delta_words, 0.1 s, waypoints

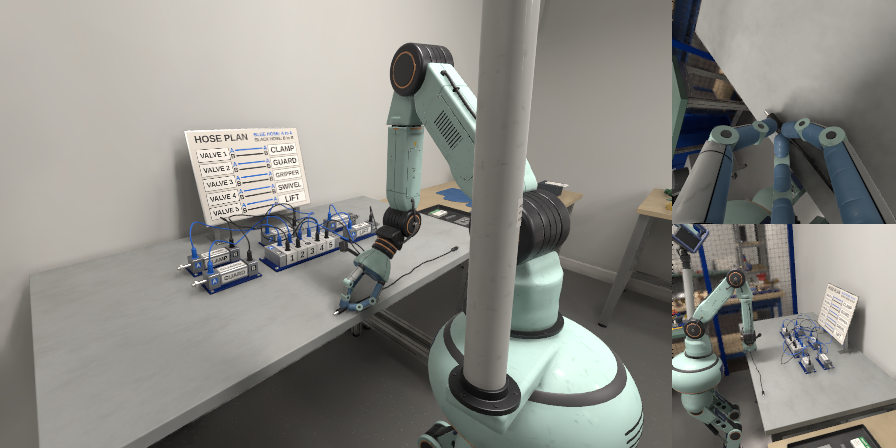R 43 460 662, -53 69 -48, 50 72 48, 6, tips 0 -18 146, 8 1 143, -7 1 141. Base. Camera 1321, 1 36 93, 100 -3 0

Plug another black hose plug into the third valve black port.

R up 21 close 6t500501499i490500495m510497494 B500501500
